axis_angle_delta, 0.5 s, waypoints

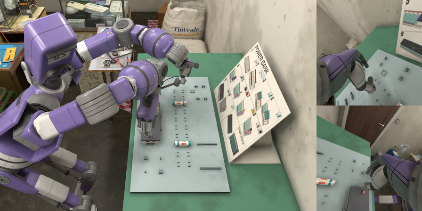R 472 -116 105, 1 -1 -100, -35 -94 1, 26, tips 15 27 124, 24 67 125, 6 67 126, -10 40 66. L 625 216 76, -1 -1 -100, -37 -93 1, 20, tips 16 -21 107, 17 -69 107, 6 -43 74, -10 -40 66. Base. Camera 509 -857 911, -1 73 -68, 100 0 -1

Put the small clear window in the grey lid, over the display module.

right position: 0.2 -7.7 0.7; rotation: -0.01 0.00 1.00 46.3; gripper: 2.6; thumb: 0.0 0.0 0.0; index: 0.0 -0.1 0.0; middle: 0.0 -0.1 0.0; ring: 0.0 0.0 0.0
left position: 3.1 -0.9 -4.6; rotation: 0.00 -0.02 1.00 18.0; gripper: 1.6; thumb: 0.1 -0.4 0.0; index: 0.0 -0.1 0.0; middle: 0.0 0.0 0.1
base: 0.0 0.0 0.0
